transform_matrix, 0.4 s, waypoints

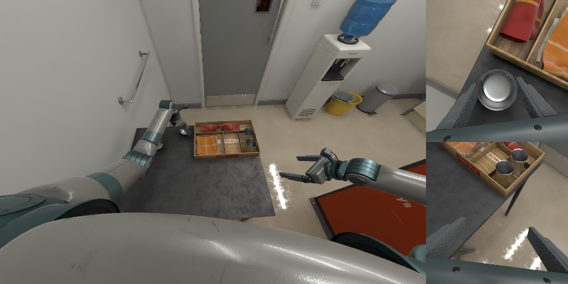R 439 -337 981, 38 39 -84, 71 -70 0, 126. L 700 268 839, 18 -18 -97, -70 -71 1, 75. Base. Head 7 57. Camera 124 7 1625, 53 7 -84, 12 -99 0
right matrix: 0.591 0.709 0.384 0.439 0.593 -0.705 0.388 -0.337 0.546 -0.002 -0.838 0.981; gripper: 0.126
left matrix: 0.690 -0.702 0.176 0.700 -0.678 -0.712 -0.182 0.268 0.253 0.006 -0.968 0.839; gripper: 0.075
base: 0.000 0.000 0.000
head: 0.120 0.999

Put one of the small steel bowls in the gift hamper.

right matrix: 0.591 0.709 0.384 0.439 0.593 -0.705 0.389 -0.337 0.546 -0.002 -0.838 0.981
left matrix: 0.696 -0.695 0.181 0.700 -0.670 -0.719 -0.184 0.259 0.258 0.007 -0.966 0.915; gripper: 0.069
